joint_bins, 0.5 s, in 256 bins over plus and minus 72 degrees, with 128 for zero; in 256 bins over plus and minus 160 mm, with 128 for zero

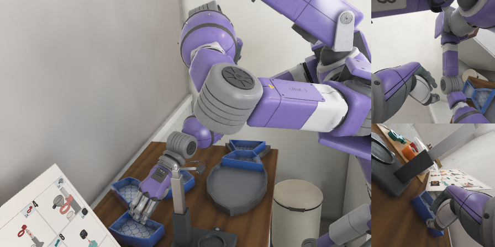R joints 97 -2 -86 65 63 -27 -22, 568 251 837, 41 24 -88, 5 96 29, 22, tips 15 28 124, 21 65 125, 4 65 125, -12 66 122. L joints 138 43 -76 114 133 -57 -50, 384 -26 1172, 25 -37 -90, 46 86 -22, 16, tips 15 -31 125, 21 -63 125, 4 -62 125, -13 -63 121. Torso joints 382. Base. Camera 206 916 1417, 29 -87 -39, -96 -28 -8

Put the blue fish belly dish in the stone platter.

127 127 127 126 129 130 126 23 128 134 128 128 122 128 128 123 128 128 121 128 128 128 128 128 128 128 128 44 128 128 128 128 128 128 128 128 128 128 128 128 128 128 128 128
